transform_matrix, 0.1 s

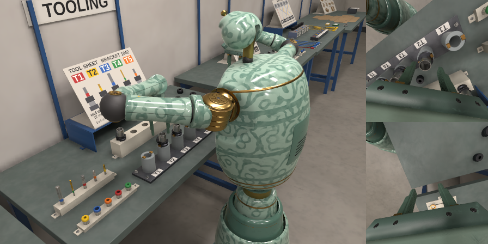R 370 -459 1068, 1 1 -100, 100 -5 1, 54. L 380 177 966, 0 -2 -100, 70 72 -2, 54. Base. Camera -358 976 1602, 53 -69 -48, -80 -59 -4
right matrix: 0.045 0.999 0.008 0.370 0.999 -0.045 0.006 -0.459 0.006 0.008 -1.000 1.068; gripper: 0.054
left matrix: -0.716 0.698 -0.004 0.380 0.698 0.716 -0.019 0.177 -0.011 -0.016 -1.000 0.966; gripper: 0.054
base: 0.000 0.000 0.000

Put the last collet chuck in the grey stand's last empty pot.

right matrix: 0.045 0.999 0.008 0.371 0.999 -0.045 0.006 -0.459 0.006 0.008 -1.000 1.068
left matrix: -0.716 0.698 -0.006 0.412 0.698 0.716 -0.019 0.187 -0.009 -0.017 -1.000 0.978
